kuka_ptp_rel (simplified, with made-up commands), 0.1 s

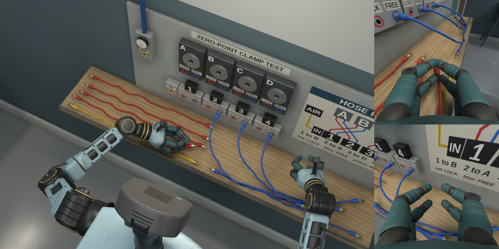R joints 16 34 3 113 51 -69 81, 588 -273 173, 77 35 -53, 41 -91 0, 17, tips 19 -17 131, 19 16 131, -19 17 131, -19 -17 131. L joints 18 42 -23 94 100 -54 26, 538 143 61, 36 -84 -41, -92 -40 0, 0, tips 19 2 131, 19 -6 133, -19 -5 132, -19 11 133. Torso joints 711. Base. Camera -239 -220 1559, 48 22 -85, 44 -90 2

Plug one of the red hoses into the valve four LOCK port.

L: PTP_REL {A1 -0.41, A2 1.79, A3 -0.30, A4 4.82, A5 -4.37, A6 3.52, A7 7.95}
